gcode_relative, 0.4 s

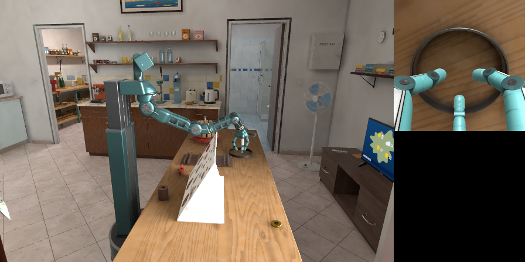R 704 77 35, 0 0 -100, -83 -55 0, 48, tips 0 -32 153, 28 16 152, -28 16 153. Base. Camera 530 -1554 635, -8 96 -28, 100 8 0

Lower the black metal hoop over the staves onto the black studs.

G91 G1 X-0.1 Y0.1 Z-0.3 A0.0 B0.0 C0.0 S66.0
M100 (thumb) 0.0 -10.9 0.0
M100 (index) 9.9 6.0 0.1
M100 (middle) -9.9 6.0 0.0
